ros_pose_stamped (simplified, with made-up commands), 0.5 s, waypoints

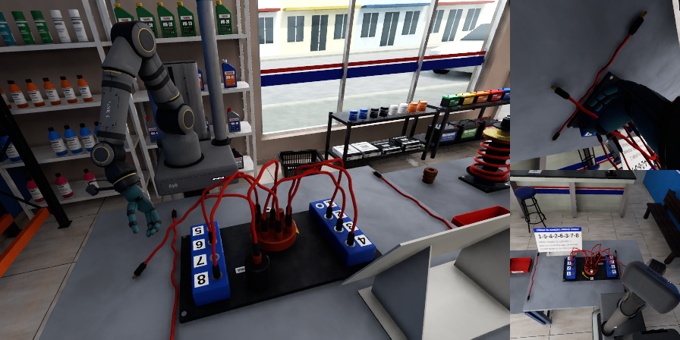R 408 -103 112, 90 5 -44, -39 56 -73, 28, tips 13 19 104, 18 59 105, 3 60 105. Base. Camera 936 81 531, -86 19 -48, 24 97 -5
pose: {position: {x: 0.4085, y: -0.1033, z: 0.1123}, orientation: {x: -0.409, y: 0.744, z: -0.227, w: 0.477}}
gripper: {position: 0.0280}
thumb: {thumb_x: 0.0128, thumb_y: 0.0191, thumb_z: 0.1042}
index: {index_x: 0.0176, index_y: 0.0594, index_z: 0.1052}
middle: {middle_x: 0.0034, middle_y: 0.0598, middle_z: 0.1050}
base: {forward: 0.0000, left: 0.0000, turn_left: 0.000}

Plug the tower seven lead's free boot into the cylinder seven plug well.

pose: {position: {x: 0.4084, y: -0.1031, z: 0.0609}, orientation: {x: -0.410, y: 0.746, z: -0.226, w: 0.473}}
gripper: {position: 0.0281}
thumb: {thumb_x: 0.0129, thumb_y: 0.0190, thumb_z: 0.1042}
index: {index_x: 0.0176, index_y: 0.0599, index_z: 0.1050}
middle: {middle_x: 0.0035, middle_y: 0.0594, middle_z: 0.1055}
base: {forward: 0.0001, left: 0.0000, turn_left: 0.000}
